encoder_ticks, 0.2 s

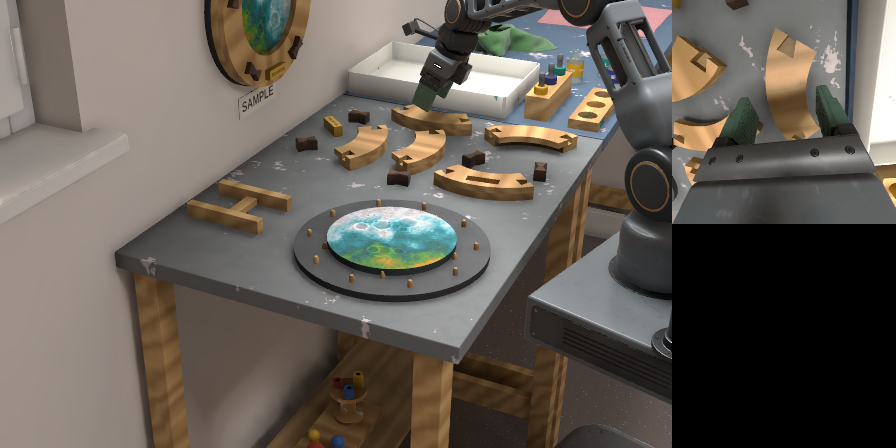R joints 17 35 80 15 47 -40, 633 -140 69, 36 9 -93, 24 -97 0, 72. Torso joints 374. Base. Camera -475 1318 749, 60 -64 -47, -73 -68 -1
2244,2446,2960,2221,2581,1592,72,374,0,0,2048

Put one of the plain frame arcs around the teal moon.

2244,2455,2964,2222,2566,1588,72,374,0,0,2048
